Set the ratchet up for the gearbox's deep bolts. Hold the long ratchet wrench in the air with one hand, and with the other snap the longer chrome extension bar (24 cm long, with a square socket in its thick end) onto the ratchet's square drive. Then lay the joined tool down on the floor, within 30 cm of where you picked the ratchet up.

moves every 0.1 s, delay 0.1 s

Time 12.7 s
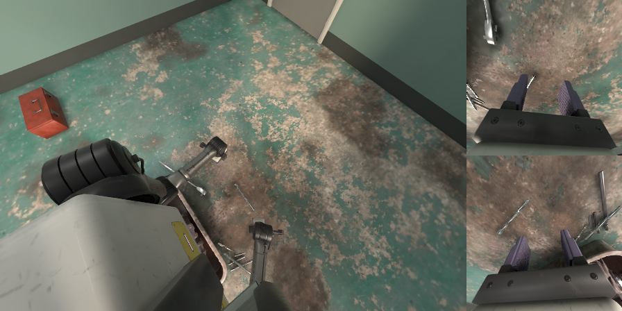C568 R530727236502600506506506400055e512657157 L477722331495600499562504578055e425657273

R505507475500494497500 L497493496502533503500
R505507474500493497500 L497492496503534503500
R506507475500493497500 L498492496503533503500
R506507475500493497500e509493479 L498492497504533503500
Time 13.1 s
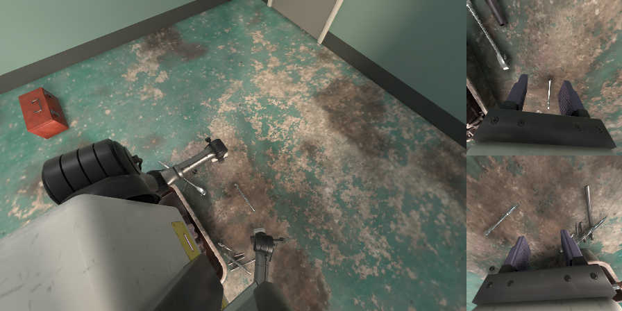C568 R532730225506600507516506402055e514655147 L476718329491599506592506538055e416655279

R506507475500493497500e510492480 L499492497504533502500
R506508475500493497500 L499492497504533501500
R506508475500494497500 L499492497504534501500
R505508476500494497500 L499493496504534501500e478485523
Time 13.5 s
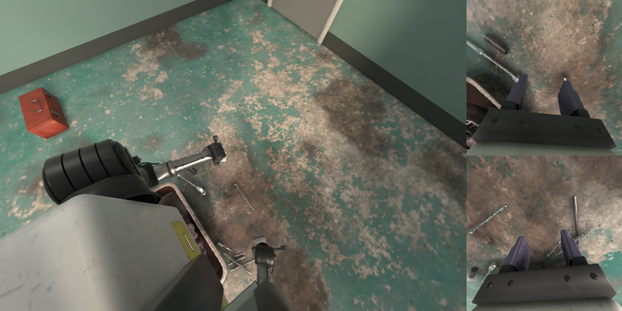C568 R535733214510599508527505404055e517652138 L475715328494598517599508489055e406650286

R505508476501493497500 L500492497504533500500
R505508476501492497500 L500492497504533499500
R506508475501492497500 L500493497504533498500
R506508475501493497500 L500493496504533498500
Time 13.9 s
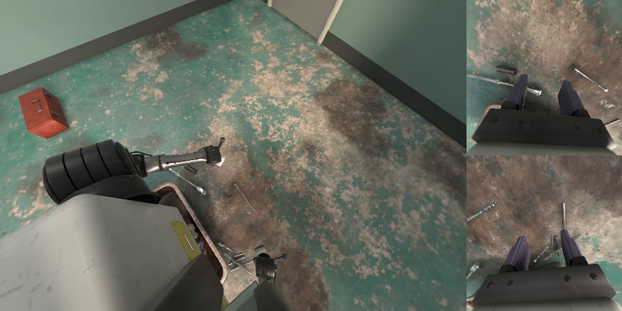C568 R537737203513599510537504407055e519648130 L475712326504597524581511442055e397644296

R506509476501492496500 L501493496504534497500
R505509476501492496500 L501494497503534497500
R505509477501491497500 L501494498503533497500
R506509476501490496500 L501494497502533496500
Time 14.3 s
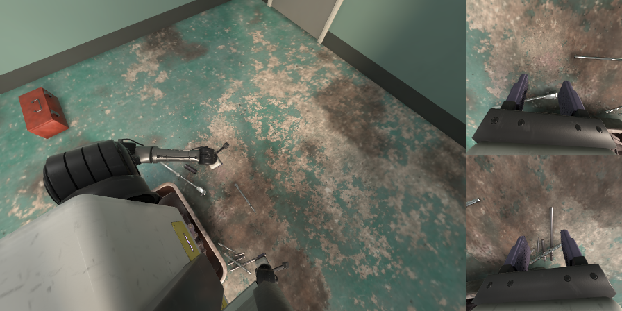C568 R539741193517598513548503412055e521645124 L475709325520595524543513411055e391634306

R506508477502490496500 L502495496501533496500
R505509476502489496500 L501496496501534496500
R505508479503488495500 L501496497501534495500
R505507482503487494500 L500497498501532495500
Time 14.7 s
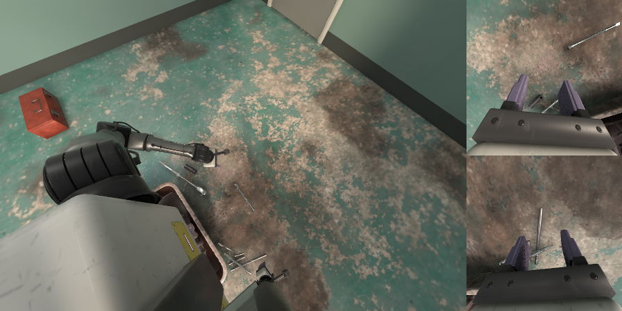C568 R542745182521596518561502421055e523641118 L476707323534593512495515401055e388624319

R503505488503488495500 L500498498500528496500
R502503493502490497500 L500499498499523497500
R501501497502493498500 L501499499499517498500
R501500500501496498500 L501499499500511499500
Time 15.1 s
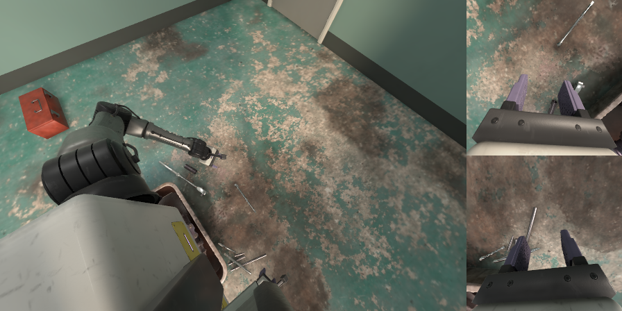C568 R543747177523594526575500433055e524639115 L476706322542591496455517412055e392614331

R500501500501498499500 L500500499500505499500
hold
hold
hold
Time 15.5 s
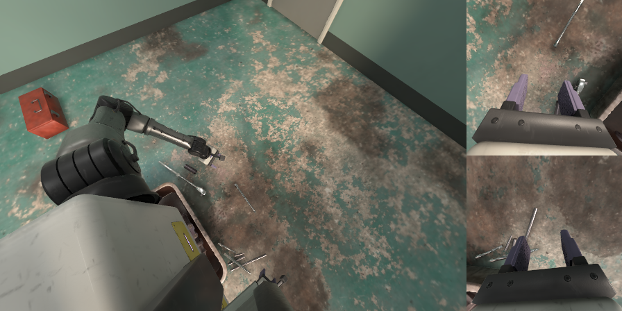C568 R543747176524593529577500436055e524639115 L476706322543590492447518417055e393612333

L501500500500501500500
hold
hold
hold
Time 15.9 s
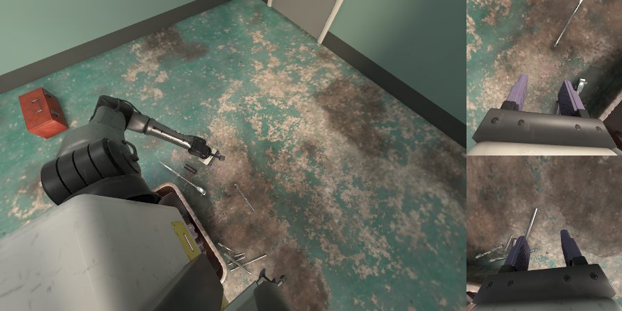C568 R544747177524593529577500436055e524639115 L476706322543590491446518418055e393612333

B500500504
B500500511
B500500519
B500500527
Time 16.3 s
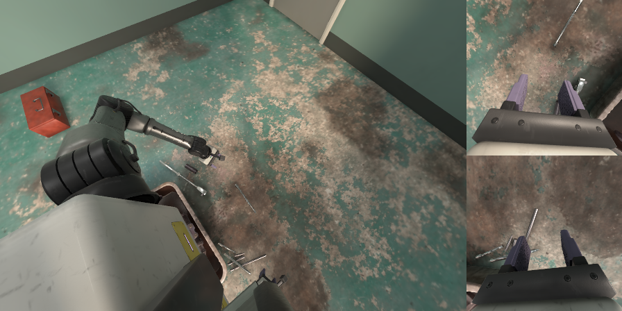C568 R543747176524593529577500436055e524639115 L476706322543590491446518418055e393612333

B500501534
B500501541
R499500500 B500501548
B500501555
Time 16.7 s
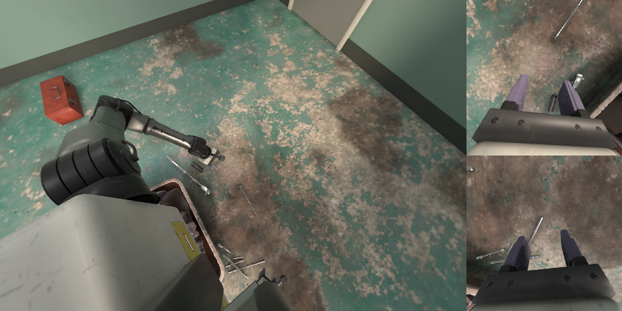C568 R543747176524593529577500436055e524639115 L476706322543590491446518418055e393612333

L500500500 B500501560
B500501565
B500501570
B501501575
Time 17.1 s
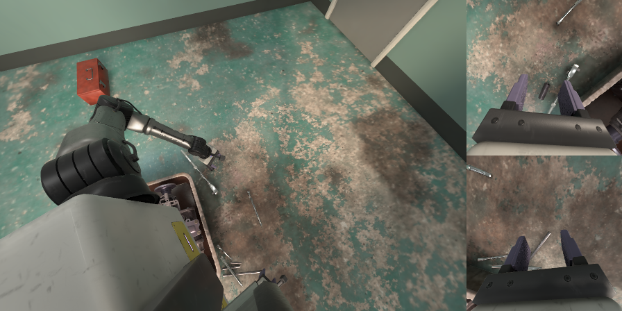C568 R543747176524593529577500436055e526639117 L476706322543590491446518418055e390612332

B501501577
B500501580
B500501582
B501501583
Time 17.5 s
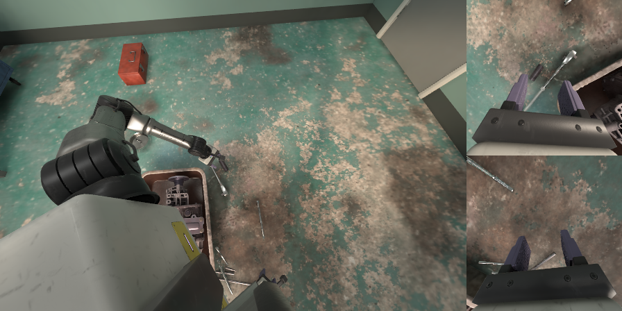C568 R544747177524593529577500436055e523639115 L476705322543590491446518418055e393612333

B501501583
B501501583
B501501581
B501501580
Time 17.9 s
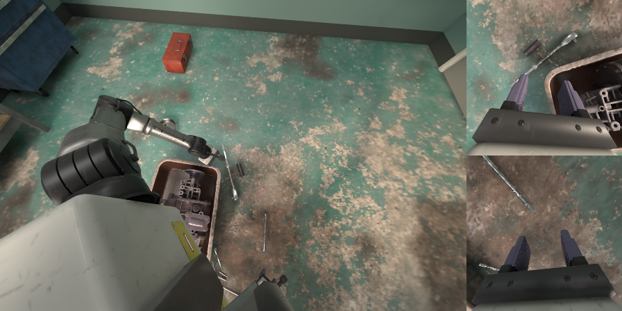C568 R543747176524593529577500436055e524639115 L476705322543590491446518418055e393612333

B501501578
B501501574
B501501569
B501501564
